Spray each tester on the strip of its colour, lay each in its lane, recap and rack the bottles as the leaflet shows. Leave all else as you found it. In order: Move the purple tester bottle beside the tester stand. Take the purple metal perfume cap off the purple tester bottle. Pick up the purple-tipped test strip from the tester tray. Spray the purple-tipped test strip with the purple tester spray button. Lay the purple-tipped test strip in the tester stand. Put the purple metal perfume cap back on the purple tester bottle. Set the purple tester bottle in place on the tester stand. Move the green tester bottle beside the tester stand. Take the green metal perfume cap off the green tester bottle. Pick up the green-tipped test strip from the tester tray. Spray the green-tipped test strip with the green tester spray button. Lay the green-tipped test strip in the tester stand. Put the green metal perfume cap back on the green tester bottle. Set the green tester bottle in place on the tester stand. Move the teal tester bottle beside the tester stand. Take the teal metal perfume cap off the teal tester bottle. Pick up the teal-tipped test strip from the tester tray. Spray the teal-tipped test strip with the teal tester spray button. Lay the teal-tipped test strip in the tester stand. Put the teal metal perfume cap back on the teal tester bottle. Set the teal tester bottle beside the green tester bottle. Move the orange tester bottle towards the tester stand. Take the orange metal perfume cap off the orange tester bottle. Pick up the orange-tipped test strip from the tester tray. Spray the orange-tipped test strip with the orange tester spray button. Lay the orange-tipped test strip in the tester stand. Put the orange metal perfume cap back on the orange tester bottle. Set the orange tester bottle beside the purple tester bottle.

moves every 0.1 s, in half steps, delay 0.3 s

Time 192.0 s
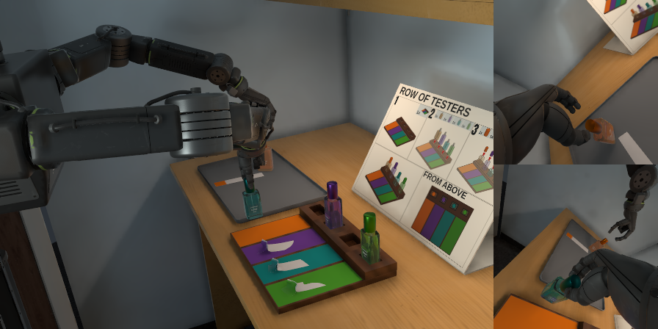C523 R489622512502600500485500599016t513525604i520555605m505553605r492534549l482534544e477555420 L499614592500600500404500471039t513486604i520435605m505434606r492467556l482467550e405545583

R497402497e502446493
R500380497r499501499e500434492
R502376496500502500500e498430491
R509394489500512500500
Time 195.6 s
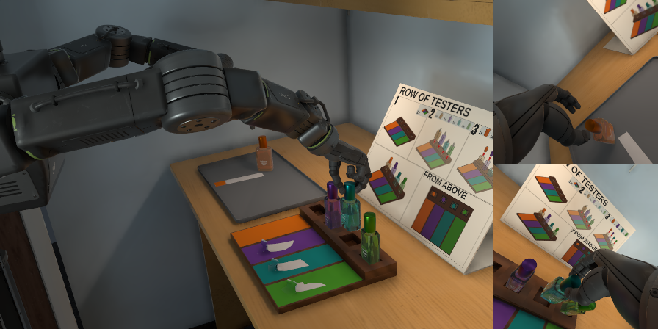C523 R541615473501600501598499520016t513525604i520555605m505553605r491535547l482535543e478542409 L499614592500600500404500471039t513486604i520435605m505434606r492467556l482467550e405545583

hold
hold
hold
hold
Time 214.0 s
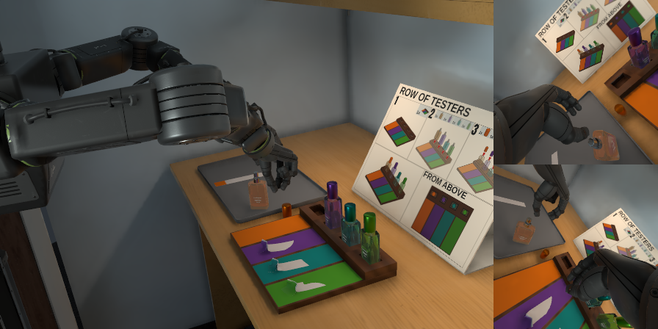C523 R504614491500600499572500569004t513531604i520547606m505548605r492534556l483533550e478543408 L497618537500600501405501469030t513482604i520440605m505440606r491466555l482467550e418548578

R465502625e473546609 L422498604
R467504618e468566601 L422500604499504501500
R470502601e466570584 L428500596
R477502578e467560571 L437504585500502500500
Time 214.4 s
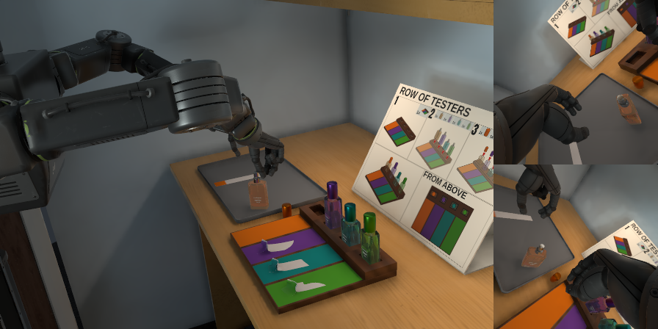C523 R498615514500600499572501570004t513531604i520547606m505548605r492534556l483533550e476547428 L484618556500600500404500471030t513482604i520440605m505440606r491466555l482467550e397548585

R485502549e475544550 L451520565
R492502527e483530526 L467544544
Re491518511 L482570522
L491588508
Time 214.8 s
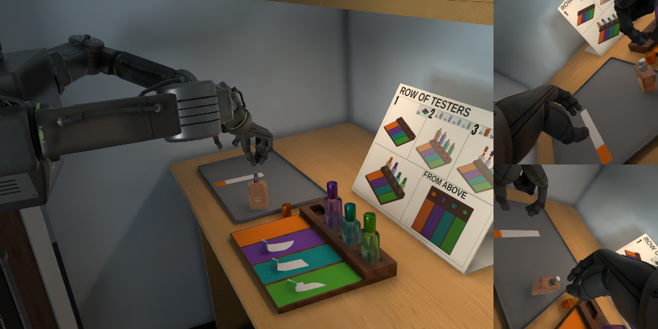C523 R493616531500600499572501570004t513531604i520547606m505548605r492534556l483533550e470557441 L472618572500600500404500473030t513482604i520440605m505440606r491466555l482467550e380551587

L496582498
L497562497
L497534497
hold
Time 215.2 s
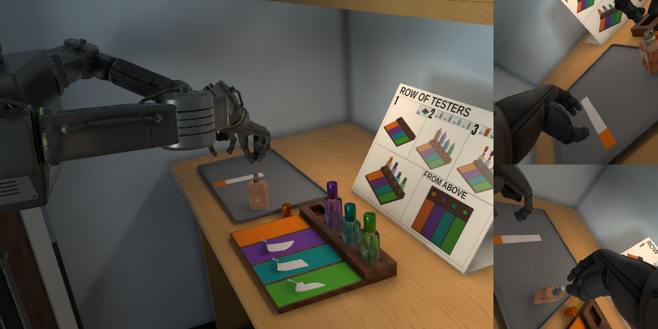C523 R493616533500600500572500569004t513531604i520547606m505548605r492534556l483533550e469559442 L469630577500600500404500472030t513482604i520440605m505440606r491466555l482467550e382552587

hold
hold
hold
L500498497500502500500
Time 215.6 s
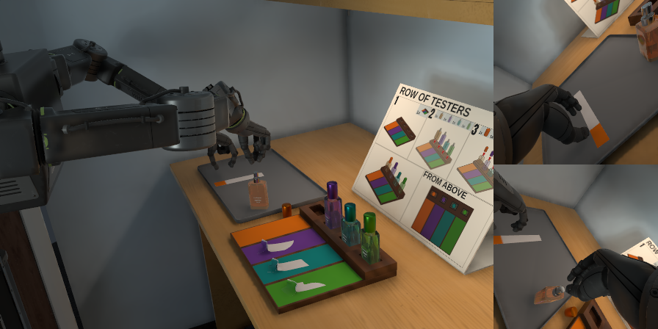C523 R493616533500600500572500569004t513531604i520547606m505548605r492534556l483533550e469559442 L469637577500600500404500472030t513482604i520440605m505440606r491466555l482467550e384553587

hold
hold
hold
hold
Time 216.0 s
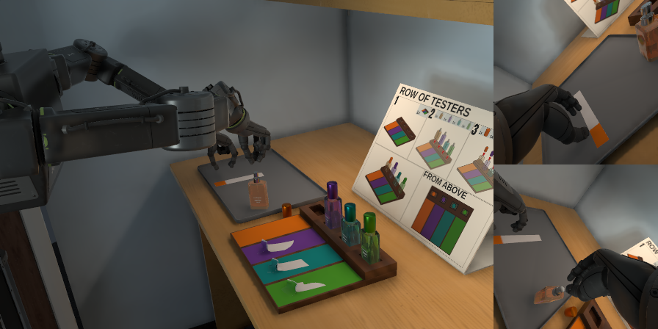C523 R493616533500600500572500569004t513531604i520547606m505548605r492534556l483533550e469559442 L469637577500600500404500473030t513482604i520440605m505440606r491466555l482467550e384553587

hold
R499498496
hold
L499496496
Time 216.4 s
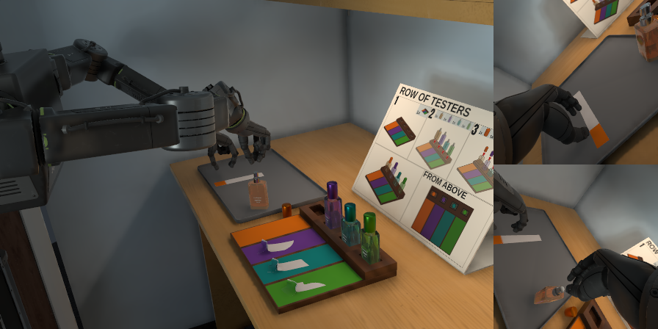C523 R493616533500600500572500569004t513531604i520547606m505548605r492534556l483533550e469559442 L469637576500600500404500473030t513482604i520440605m505440606r491466555l482467550e384553587

hold
hold
L499498499
hold
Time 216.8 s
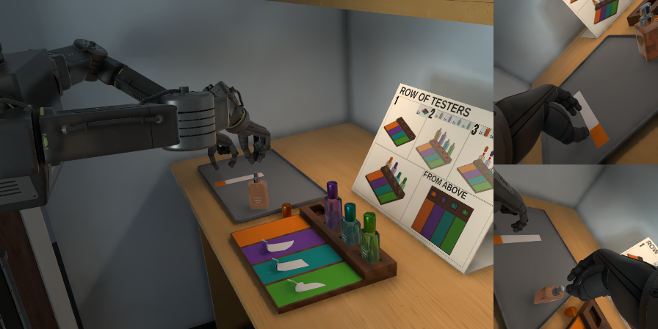C523 R493616533500600500572500569004t513531604i520547606m505548605r492534556l483533550e470559441 L469637576500600500404500473030t513482604i520440605m505440606r491466555l482467550e384553587

L499500499
L499506499
L497514500
L496526498
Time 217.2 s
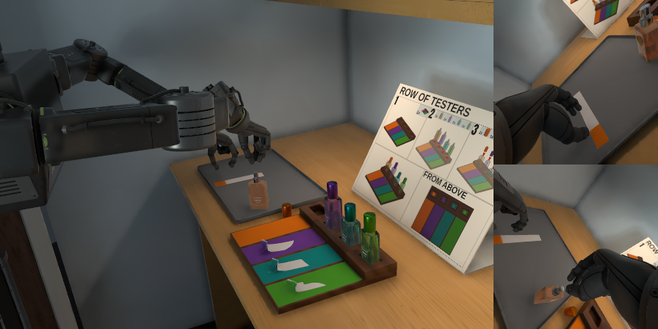C523 R493616533500600500572500569004t513531604i520547606m505548605r492534556l483533550e470559441 L469637576500600500404500473030t513482604i520440605m505440606r491466555l482467550e384553587

L496536498
L497544497
L499546499
L500538497
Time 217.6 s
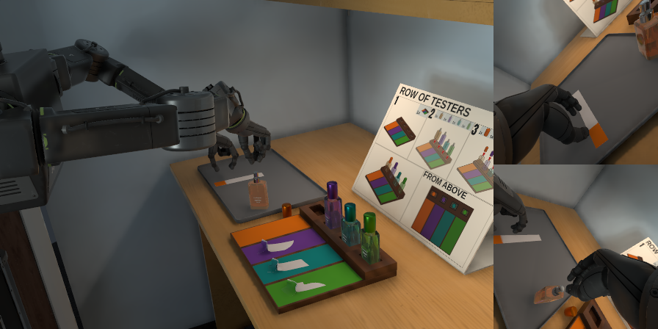C523 R493616533500600500572500569004t513531604i520547606m505548605r492534556l483533550e470559441 L469640577500600500404500473030t513482604i520440605m505440606r491466555l482467550e386554587

L497528497
L497514497
hold
hold
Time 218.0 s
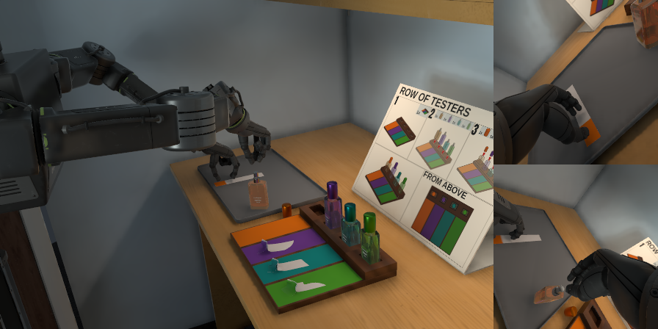C523 R493616533500600500572500569004t513531604i520547606m505548605r492534556l483533550e470559441 L469647577500600500404500473030t513482604i520440605m505440606r491466555l482467550e390556586

L499504499t500498500i500503500m500503500
Lt500496500i500505500m500505500
L499506499i500505500m500505500
Lt500495500i500505500m500505500
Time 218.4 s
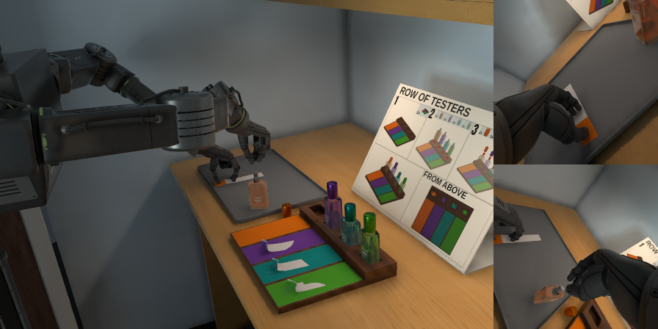C523 R493616533500600500572500569004t513531604i520547606m505548605r492534556l483533550e469559442 L469648576500600500404500473029t513481604i520440605m505440605r491466555l482467550e390557586

Lt500495500i500505500m500505500
Lt500495500i500505500m500505500
Lt500494500i500505500m500505500
Lt500493500i500505500m500505500
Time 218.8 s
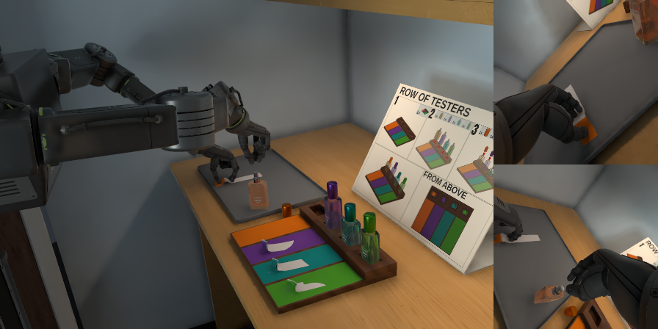C523 R493616533500600500572500569004t513531604i520547606m505548605r492534556l483533550e469559442 L469648576500600500404500473022t513480605i520445605m505446605r491466555l482467550e390557586

Lt500492500i500505500m500505500
Lt500491499i500505500m500505500
Lt500489499i500506500m500505500
Lt500488499i500506500m500506500
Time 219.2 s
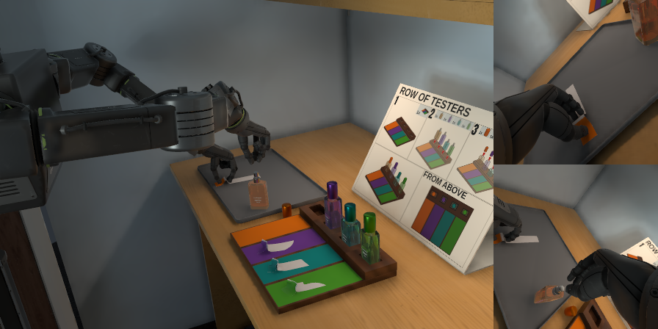C523 R493616533500600500572500569004t513531604i520547606m505548605r492534556l483533550e469559442 L468648576499600500404499473015t512479605i520452605m505452605r491466555l482467550e390557586

Li500506499m500506500
Lt501487498i499505498
Lt501486498
L500504500t501487498
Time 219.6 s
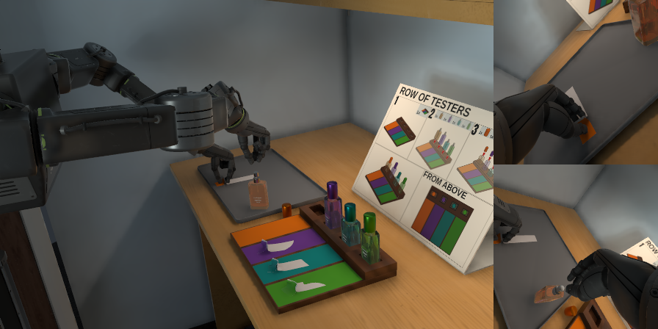C523 R493616533500600500572500569004t513531604i520547606m505548605r492534556l483533550e469559442 L468648576499600500404499473005t512476606i520458605m505459606r491466555l482467550e390556586

L500496500t501489497m500503498
L500480500t502483495i499502499m499505497r500500499l500500499
L500460500t502478492i498505498m499508495r500500497l500500498
L497436497t502476491i498506497m498508495
